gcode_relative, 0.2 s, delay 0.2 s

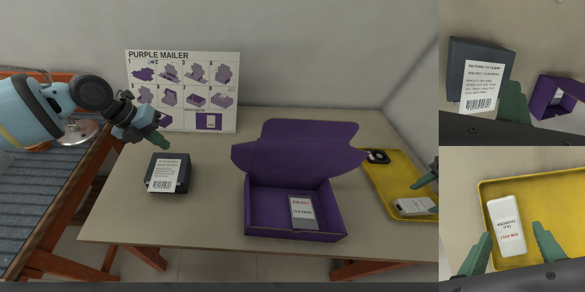R 413 -575 61, -1 13 -99, 100 6 -1, 59. L 523 152 160, 7 -51 -86, -1 -86 51, 0. Base. Head 0 49. Camera 172 0 552, 66 0 -75, 0 -100 0

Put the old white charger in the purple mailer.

T1 G91 G1 X-0.2 Y0.1 Z-2.5
